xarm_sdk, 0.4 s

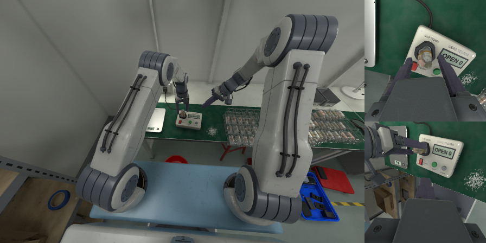R 728 -89 216, 0 57 -82, 0 -82 -57, 0. L 779 38 100, -7 -4 -100, 41 -91 1, 54. Camera 233 5 738, 58 4 -81, 7 -100 0
right.set_servo_cartesian([727.8, -89.5, 216.0, -145.0, 0.0, -0.2])
right.set_gripper_position(0)
left.set_servo_cartesian([779.0, 37.7, 100.4, 179.6, 4.8, 24.1])
left.set_gripper_position(575)

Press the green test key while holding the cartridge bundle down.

right.set_servo_cartesian([727.7, -89.5, 215.9, -145.0, 0.0, -0.2])
left.set_servo_cartesian([783.1, 39.8, 162.2, 179.6, 4.9, 24.1])
